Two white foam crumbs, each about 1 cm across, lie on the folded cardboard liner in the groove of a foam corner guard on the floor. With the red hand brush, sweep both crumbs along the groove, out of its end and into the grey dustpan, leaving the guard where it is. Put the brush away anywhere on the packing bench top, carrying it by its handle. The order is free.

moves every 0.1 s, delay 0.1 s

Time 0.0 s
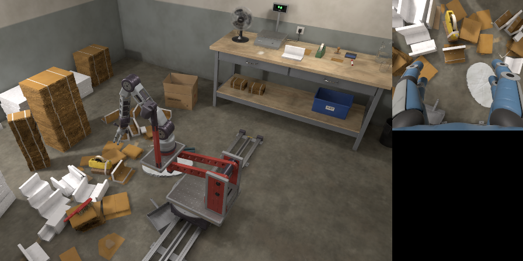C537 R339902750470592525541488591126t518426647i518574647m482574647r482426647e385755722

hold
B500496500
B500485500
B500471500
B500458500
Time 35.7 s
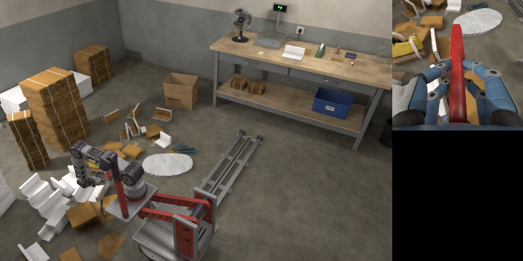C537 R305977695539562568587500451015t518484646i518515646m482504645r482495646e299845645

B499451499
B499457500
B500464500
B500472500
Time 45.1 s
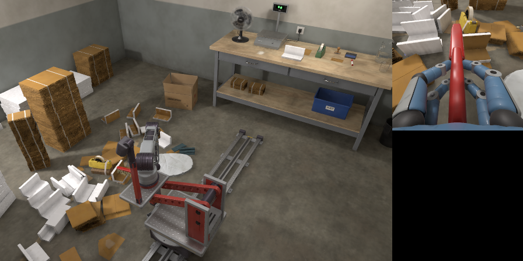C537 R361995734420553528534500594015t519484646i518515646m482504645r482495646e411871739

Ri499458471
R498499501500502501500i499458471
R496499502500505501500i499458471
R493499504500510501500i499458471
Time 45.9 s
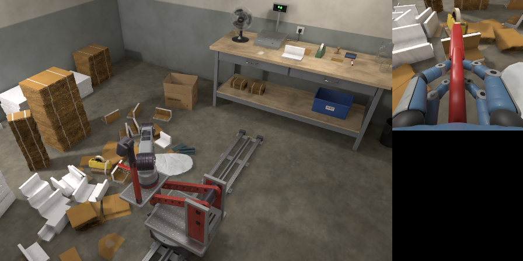C537 R357995737428552545553501585015t519484646i518515646m482504645r482495646e398873738

R486499509501520500500i499458471
R486499509501520501500i499458471
R485499509501520501500i499458471
R485499509501520500500i499458471
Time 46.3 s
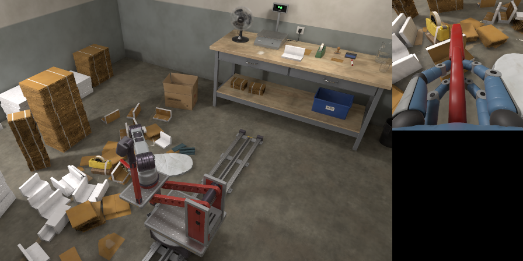C537 R351995741444552564575501566015t519484646i518515646m482504645r482495646e375874732

R485499510501520500500i499458471
R485499510501521500500
R484498510501521500500
R484497510501520500500
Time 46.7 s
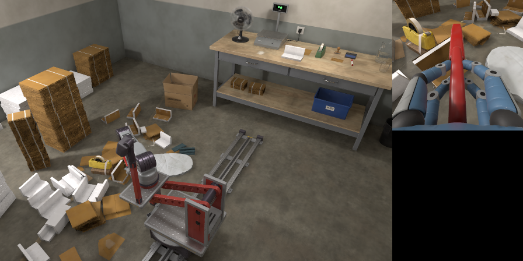C537 R345995746465552578591501541015t519484646i518515646m482504645r482495646e351872720

R485498510501520500500
R486499508501518500500
R489499506501513500500
R494499503501508500500
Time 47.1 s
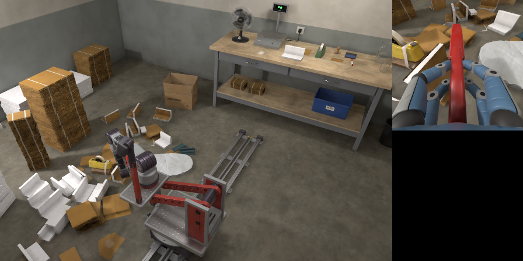C537 R340994750488552585599501514015t519484646i518515646m482504645r482495646e336869708

R497499501
hold
hold
hold
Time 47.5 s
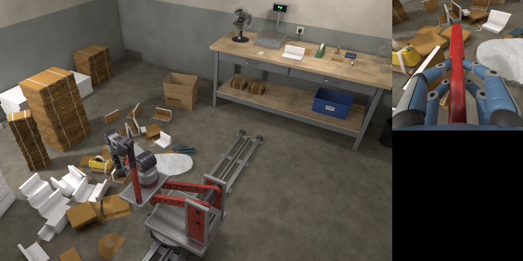C537 R338994751494552585600500507015t519484646i518515646m482504645r482495646e334868705

B500503500
B500511500
B500523500
B500535500
B501546500
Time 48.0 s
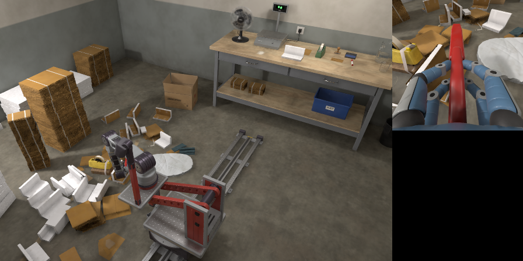C537 R336994747494552585600500507015t519484646i518515646m482504645r482495646e331868701

B501554499
B500560499
B500563500
B501565500
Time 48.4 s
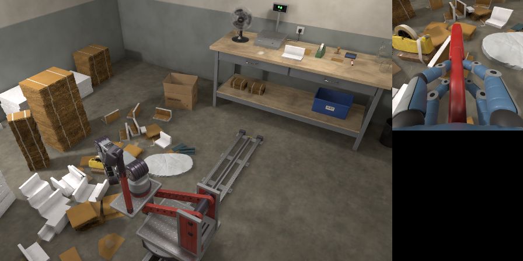C537 R325994728494552585600500507015t519484646i518515646m482504645r482495646e320868682

B501563500
B500559499
B500553499
B501546500
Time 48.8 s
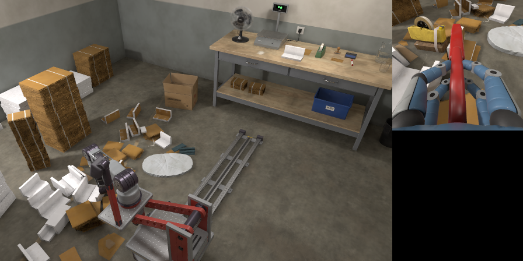C537 R311994704494552585600500507015t519484646i518515646m482504645r482495646e306868658

B501536500
B500524500
B500512500
hold
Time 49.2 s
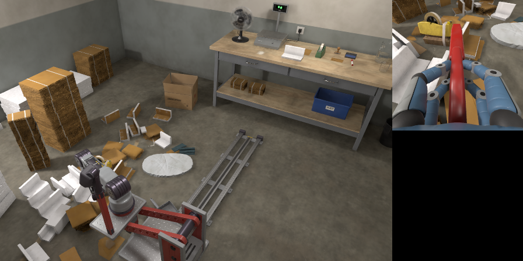C537 R303994690494552585600500507015t519484646i518515646m482504645r482495646e298868644

hold
hold
hold
hold
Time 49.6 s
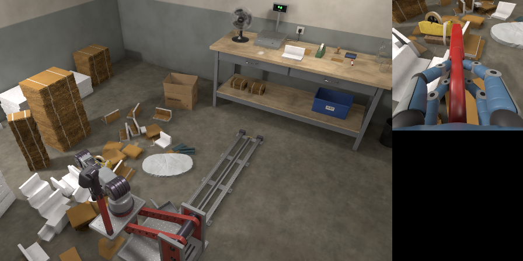C537 R302994689494552585600500507015t519484646i518515646m482504645r482495646e298868643

R500501501501501503500
R499504502500502506500
R498507503500504509500
R497509505500506513500
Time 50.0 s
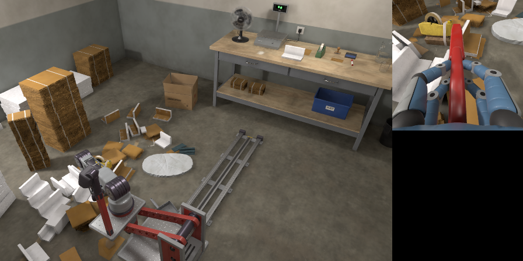C537 R302995690493552585600507505015t519484646i518515646m482504645r482495646e298869644

R498512506500506515500
R498514506500506516500
R498517506500506515500
R497522505500505513500
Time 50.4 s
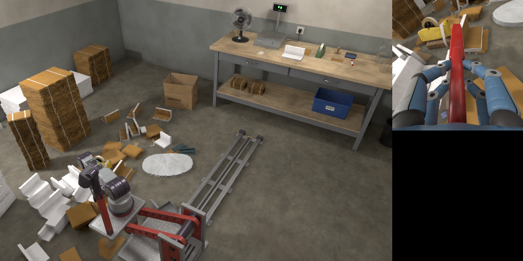C537 R301999692489551586596529495015t519484646i518515646m482504645r482495646e300874645

R498527505500505511500
R499530505500504509500
R499524504500503507500
R499515502500502504500
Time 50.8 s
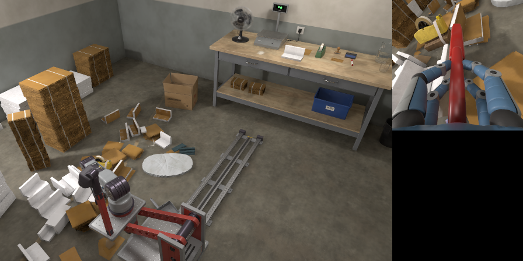C537 R300999695487550586589543488015t519484646i518515646m482504645r482495646e303886645

R499507501
R500502500
hold
hold
R501504501
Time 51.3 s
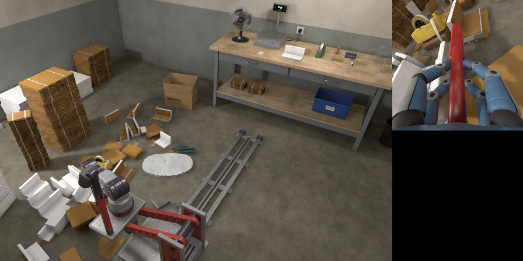C537 R300999695487550586588545487015t519484646i518515646m482504645r482495646e304890645

R501510502501501499500
R502517503500503497500
R502521504500504496500
R501520503500503496500
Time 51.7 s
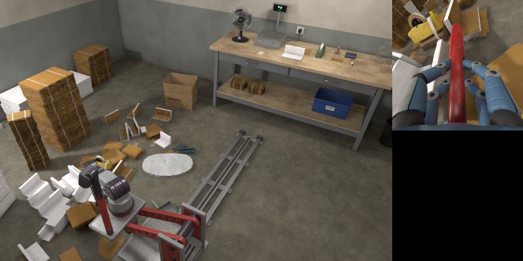C537 R300999696490550586589543485015t519484646i518515646m482504645r482495646e304894644

R499515503500502497500
R499510502
R500506501501501499500
R500502500
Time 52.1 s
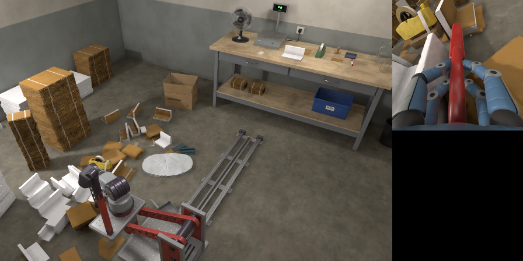C537 R300999697495551586590540481015t519484646i518515646m482504645r482495646e305901642

R499500500
R500500500500500500500
hold
hold
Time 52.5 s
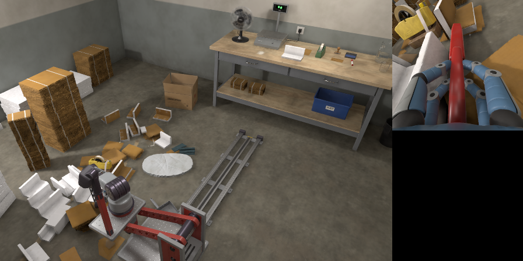C537 R300999697496551586590539481015t519484646i518515646m482504645r482495646e305902641

R499499502500501499500
R499499505500502498500
R500499503500503498500
R501499500500503498500
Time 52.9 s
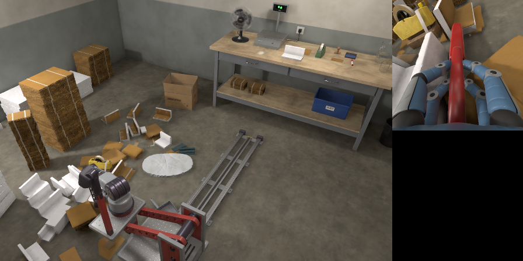C537 R300999698498551586590538479015t519484646i518515646m482504645r482495646e305902641

R501498500500505498500
R501498500500506499500
R500498499500507500500t500529485
R501498499500509500500
